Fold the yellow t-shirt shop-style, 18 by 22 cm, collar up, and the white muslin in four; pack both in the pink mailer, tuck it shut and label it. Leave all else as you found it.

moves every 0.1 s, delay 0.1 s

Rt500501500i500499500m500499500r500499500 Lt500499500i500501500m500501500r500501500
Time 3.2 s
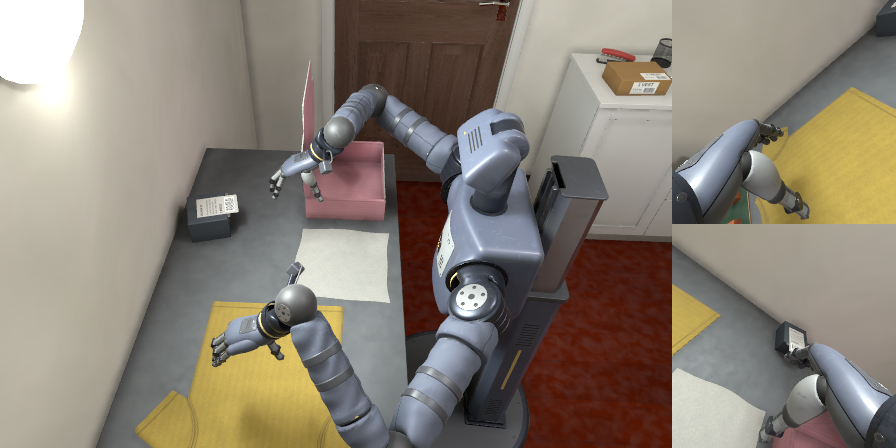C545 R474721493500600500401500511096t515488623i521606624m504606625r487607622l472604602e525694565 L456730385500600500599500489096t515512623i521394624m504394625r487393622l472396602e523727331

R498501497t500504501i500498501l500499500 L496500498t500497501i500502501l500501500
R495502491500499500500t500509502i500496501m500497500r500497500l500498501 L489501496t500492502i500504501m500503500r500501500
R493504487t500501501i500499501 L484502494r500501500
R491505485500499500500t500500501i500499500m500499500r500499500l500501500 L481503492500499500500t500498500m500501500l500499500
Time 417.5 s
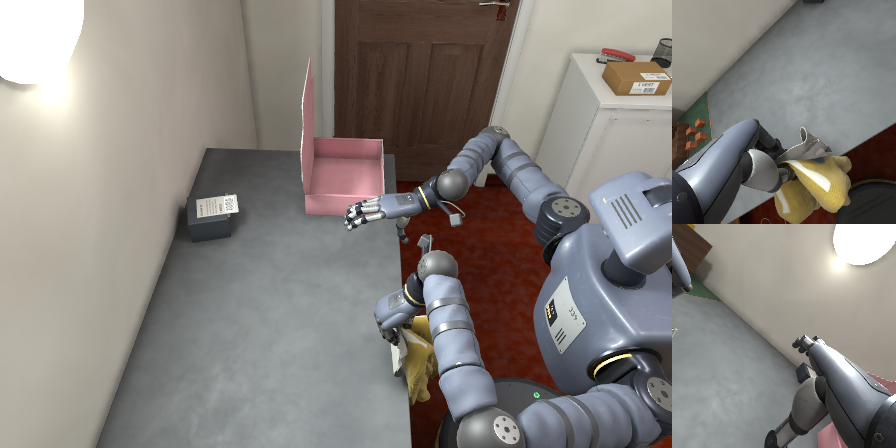C545 R523725461454588490414452481096t515463606i522630607m504630608r487631605l470623586e608711539 L532736404527596499596473496002t514467625i521450625m503450626r487453622l472451609e555688323

L480507501500500495500
L481508501500500495500
L481510501500500496500e496506509
L482510501499500496500e497505508
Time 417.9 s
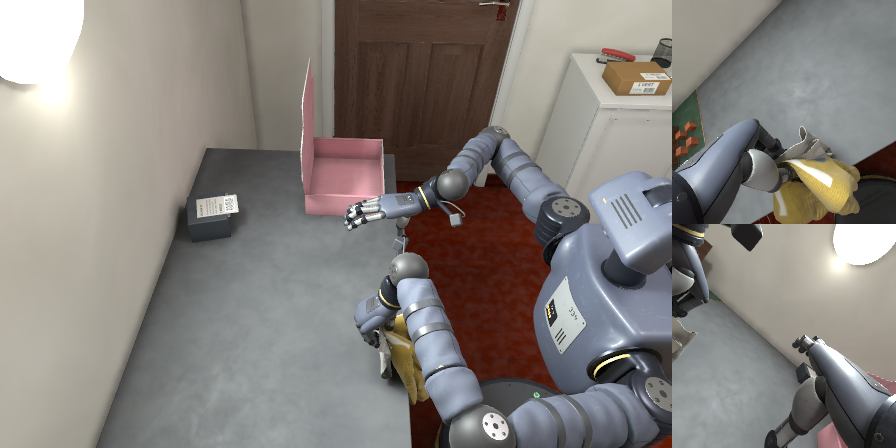C545 R523725461454588490414452481096t515463606i522630607m504630608r487631605l470623586e608711539 L524740404535594499594465496002t514467625i521450625m503450626r487453622l472451609e553691326

L483510501499500496500e496506511
L484511501500500496500e496509509
L484512501500500496500e496509510
L485513500500499496500e497507509
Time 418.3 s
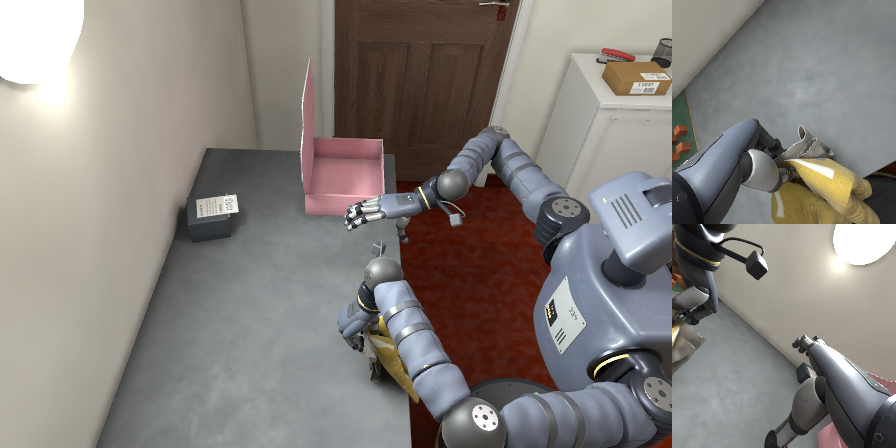C545 R523725461454588490414452481096t515463606i522630607m504630608r487631605l470623586e608711539 L516744405541591498591459496002t514467625i521450625m503450626r487453622l472451609e551694330

L487514501500500496500e497509509
L487513501500500496500
L488514500500500496500
L489514500500500497500
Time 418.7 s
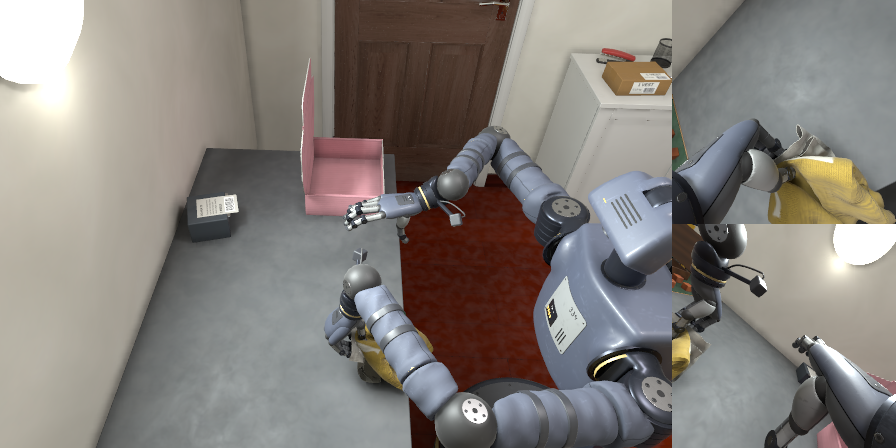C545 R523725461454588490414452481096t515463606i522630607m504630608r487631605l470623586e608711539 L510750405547588498588453496002t514467625i521450625m503450626r487453622l472451609e550698334

L489514500500500497500
L490513501
L491513501500500498500
L492513500
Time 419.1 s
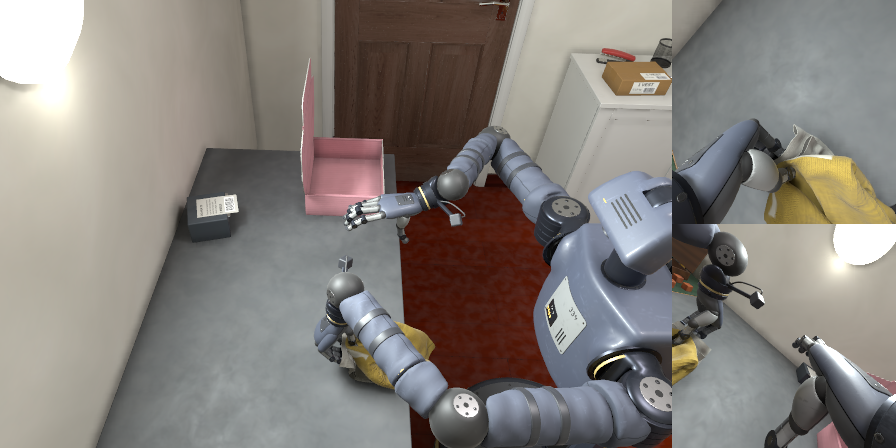C545 R523725461454588490414452481096t515463606i522630607m504630608r487631605l470623586e608711539 L506756405551586498586449496002t514467625i521450625m503450626r487453622l472451609e549703338

L493512500500500499500
L495508500
hold
hold
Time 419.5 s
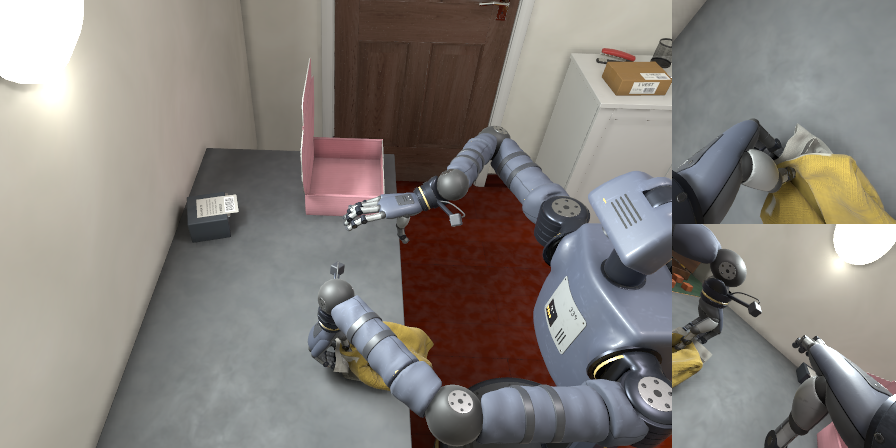C545 R523725461454588490414452481096t515463606i522630607m504630608r487631605l470623586e608711539 L503761405553585498585447496002t514467625i521450625m503450626r487453622l472451609e548706341

hold
hold
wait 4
Rt500502502i499497503m500499501
Rt500508508i499491509m500494506r500497503l499501498
